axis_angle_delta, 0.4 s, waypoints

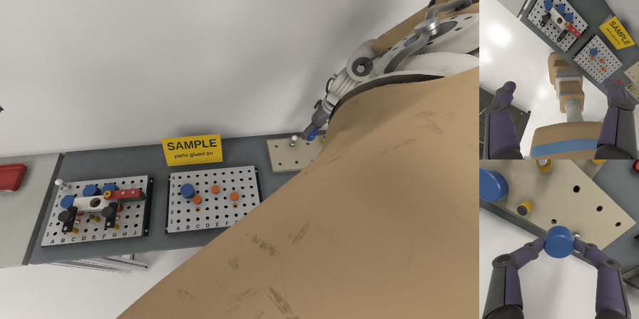R 178 -566 99, 15 -3 -99, 19 98 0, 38, tips 0 -28 146, 0 27 147. L 402 77 527, 0 0 -100, 0 -100 0, 126, tips 0 75 146, 0 -74 147. Base. Head -49 60. Camera 58 -54 722, 33 -37 -87, -75 -66 0

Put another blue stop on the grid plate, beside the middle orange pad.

right position: 4.2 8.8 2.7; rotation: 0.05 0.05 1.00 6.3; gripper: 2.3; thumb: 0.0 1.2 -0.3; index: 0.0 -1.7 -0.5
left position: 0.0 0.0 0.0; rotation: -0.73 -0.68 0.02 0.1
base: 0.0 0.0 0.0
